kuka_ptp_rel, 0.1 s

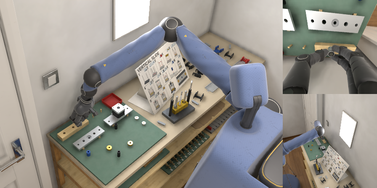R joints 109 4 -114 90 -63 4 85, 825 162 947, 25 6 -97, -3 100 5, 8, tips 0 -15 176, 15 15 178, -15 15 177. Torso joints 664. Base. Camera -219 916 2334, 47 -56 -68, -73 -69 6

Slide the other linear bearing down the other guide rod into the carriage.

PTP_REL {A1 0.56, A2 1.38, A3 -0.05, A4 3.75, A5 0.07, A6 -1.05, A7 2.01}
GRIP(0.0)
